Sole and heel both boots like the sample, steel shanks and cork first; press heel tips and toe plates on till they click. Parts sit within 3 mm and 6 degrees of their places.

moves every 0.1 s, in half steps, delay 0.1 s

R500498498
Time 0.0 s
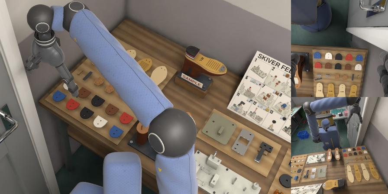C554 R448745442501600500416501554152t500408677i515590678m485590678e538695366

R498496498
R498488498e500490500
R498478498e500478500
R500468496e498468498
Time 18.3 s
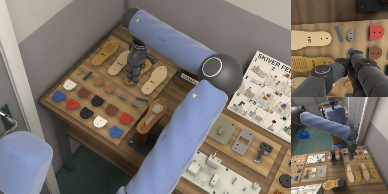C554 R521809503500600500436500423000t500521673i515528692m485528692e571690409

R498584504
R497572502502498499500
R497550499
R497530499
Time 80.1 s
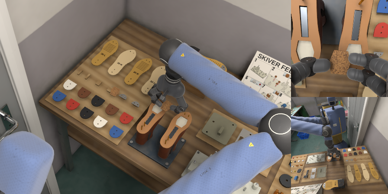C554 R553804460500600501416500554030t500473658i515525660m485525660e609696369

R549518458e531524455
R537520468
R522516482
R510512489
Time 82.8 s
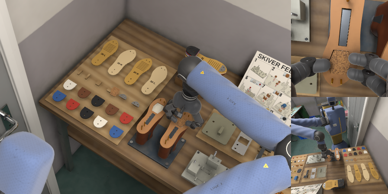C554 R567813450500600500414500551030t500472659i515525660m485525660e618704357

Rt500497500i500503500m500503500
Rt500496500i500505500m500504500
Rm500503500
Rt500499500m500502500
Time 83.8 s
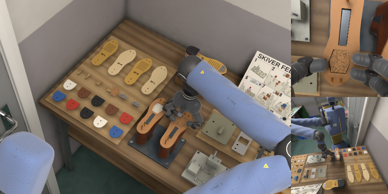C554 R567812450500600500414500551043t500466659i515532660m485531660e618703357

R480464513500492500500m500502500e486480511
R470462521500488500500e481476519
R461464529503482501500e478478525
R453472534503474501500e475480532
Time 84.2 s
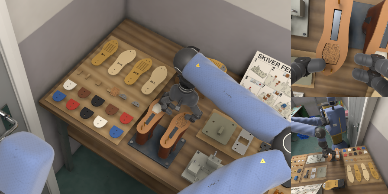C554 R561804455500600501409500542048t500464659i515534660m485534660e614697361

R446480538503468501500e474484537
R444488542506466501500e474490542
R446494543506464501500e476492541
R445498541506462501500e476496541
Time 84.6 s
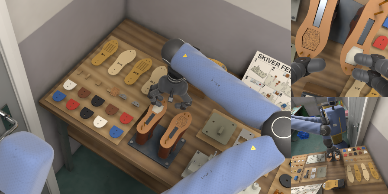C554 R551801463499600503402499521048t500464659i515535660m485534660e609694367

R444502542506462501500e477500543
R444504542506464501500e477500543
R447508540506464501500e476502541
R449516539506462501500e479508542
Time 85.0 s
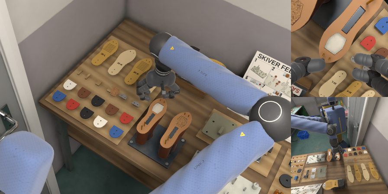C554 R539802472497600506400498492048t500464659i515535660m485534660e602692377

R451522538506462501500e480512543
R451526538506464501500e481514542
R451532535506464501500e481518542
R451534535507462503500e480518540
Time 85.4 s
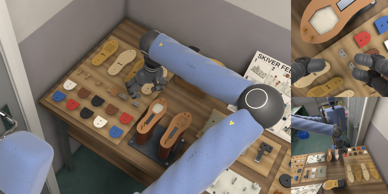C554 R528808481495600508407498464048t500464659i515535660m485534660e596693387

R454534536507464503500
R454536536506464501500
R455536533506462501500
R455536533506462501500
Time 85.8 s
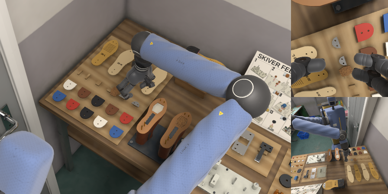C554 R518817489491599509421498439048t500464659i515535660m485534660e590696397

R456536535506464501500
R454536536506464501500e471520544
R454536536506464501500e467518542
R455534533506466501500e469522541
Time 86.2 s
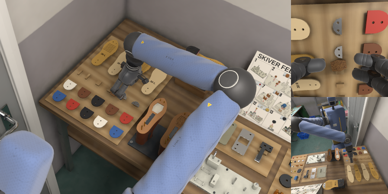C554 R508825497488599509441500419048t500464659i515535660m485534660e583700407

R458532531504472502500e472524539
R465526527504478502500
R472522520503484501500
R479514515503490501500
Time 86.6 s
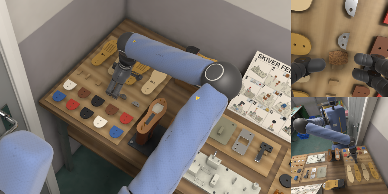C554 R500833504485599508459501409048t500464659i515535660m485534660e576704415

R485508510503496501500
hold
hold
hold
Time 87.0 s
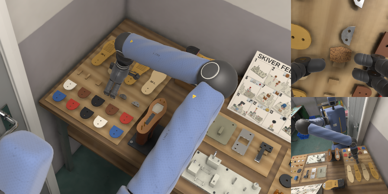C554 R498834505484598509462502408048t500464659i515535660m485534660e574705418

R497504499
R497510499
R496518498500498500500
R496524498
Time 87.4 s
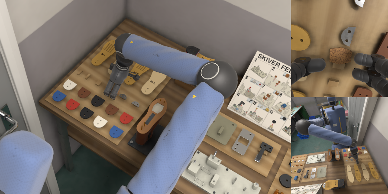C554 R497836506484598509462502408048t500464659i515535660m485534660e574706418

R498526497
R499522498
R497514499
R497506499
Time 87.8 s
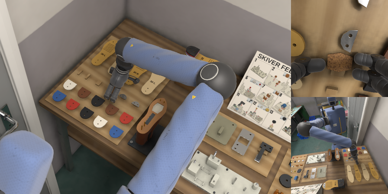C554 R497842505484598508462502407048t500464659i515535660m485534660e574710420

hold
hold
Rt500505500i500495500m500495500
hold
Rm500495500
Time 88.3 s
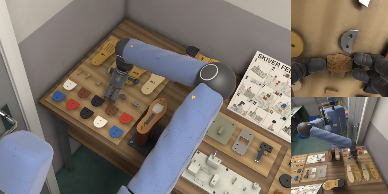C554 R497843505484598508462502407044t500466659i515533660m485532660e574711420

Rt500502500i500495500m500499500
Ri500499500
Rt500504499i500498499m500497499
hold
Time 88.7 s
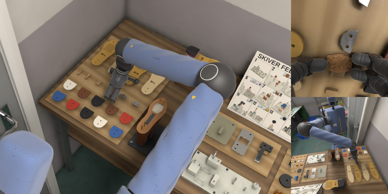C554 R497843505484598508462502407040t500468659i515530660m485531660e574711420

R497498499
R497496499i500497499
R497494499
R497492499t500504498m500497499
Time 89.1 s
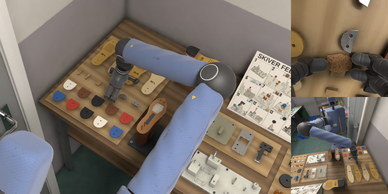C554 R497842505484598508462502407040t500468659i515530660m485530660e574710420

R497490499499502498500
R493488500497506495500t500505498i500496499m500496499
R486488504493512488500e452484525
R479490508488514484500t500506497i500495498m500495498e427484538
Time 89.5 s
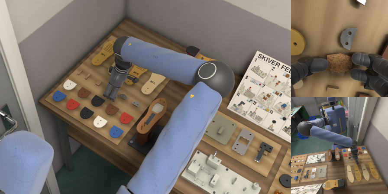C554 R497841506487599507459501409040t500468659i515530660m485530660e573709421

R474494511486516481500e414492547
R478500509487516482500e417500545
R481504507490514487500
R487506506495508492500
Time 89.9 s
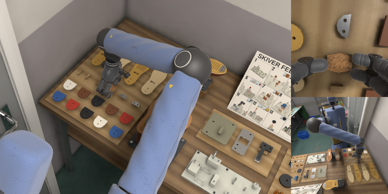C554 R492841508500600498448498415039t500468659i515530660m485530660e553706430

R494504501497504495500
hold
hold
hold
R497500499t500503499i500497499m500497499
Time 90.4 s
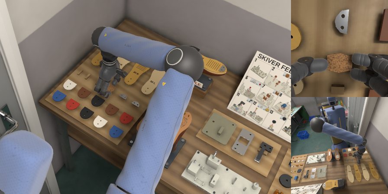C554 R492841508502600496446498416039t500468659i515530660m485530660e550707432

Rt500500501i500499500m500499500
Rt500498500i500502500m500502500
Rt500497500i500504500m500503500
Ri500503500
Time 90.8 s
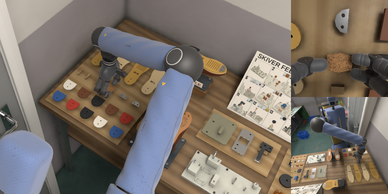C554 R491842508502600496446498416041t500467659i515531660m485531660e550707432

hold
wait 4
R499496498
R499492498
R496488498
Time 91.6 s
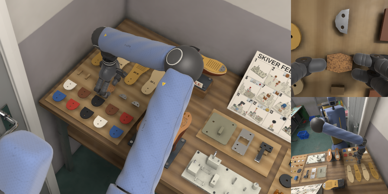C554 R492842508502600496446498416045t500465659i515533660m485533660e550707432

R496486498
R499488498
R500492500500506500500
R497494499502514499500
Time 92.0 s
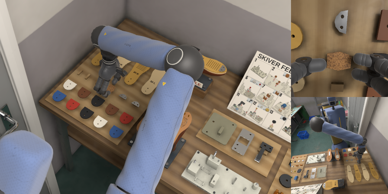C554 R492839508502600496446498416045t500465659i515533660m485533660e551706431

R497496499502520499500
R497494499500528500500
R499494498500534500500
R499494498502536499500
